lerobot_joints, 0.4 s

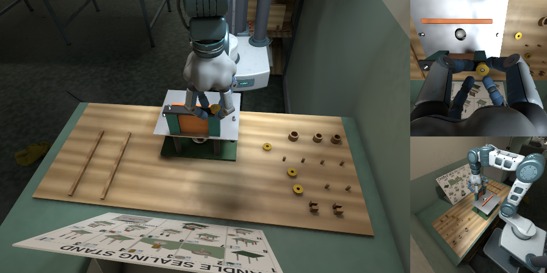R joints 8 -12 -7 106 -1 82 -37, 513 -5 1082, 0 0 -100, 75 67 0, 32, tips 0 -27 157, 33 0 159, 0 25 157, -25 0 157. Torso joints 573. Base. Camera 927 32 1500, -61 -9 -78, -7 100 -6
{"j1.pos": 8.5, "j2.pos": -11.8, "j3.pos": -7.2, "j4.pos": 105.6, "j5.pos": -1.0, "j6.pos": 81.9, "j7.pos": -37.5, "grip.pos": 20, "thumb_x.pos": 0.0, "thumb_y.pos": -26.6, "thumb_z.pos": 157.3, "index_x.pos": 32.6, "index_y.pos": 0.0, "index_z.pos": 159.3, "middle_x.pos": 0.0, "middle_y.pos": 24.8, "middle_z.pos": 157.1, "ring_x.pos": -25.4, "ring_y.pos": 0.0, "ring_z.pos": 157.3, "t1.pos": 573.5, "forward.pos": 0.0, "left.pos": 0.0, "turn_left.pos": 0.0}

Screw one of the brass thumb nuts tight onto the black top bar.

{"j1.pos": 7.6, "j2.pos": -12.5, "j3.pos": -9.7, "j4.pos": 108.3, "j5.pos": -0.2, "j6.pos": 81.3, "j7.pos": -36.5, "grip.pos": 21, "thumb_x.pos": 0.0, "thumb_y.pos": -26.6, "thumb_z.pos": 157.3, "index_x.pos": 25.4, "index_y.pos": 0.0, "index_z.pos": 156.6, "middle_x.pos": 0.0, "middle_y.pos": 25.8, "middle_z.pos": 157.1, "ring_x.pos": -26.2, "ring_y.pos": 0.0, "ring_z.pos": 157.6, "t1.pos": 573.4, "forward.pos": 0.1, "left.pos": 0.0, "turn_left.pos": 0.0}
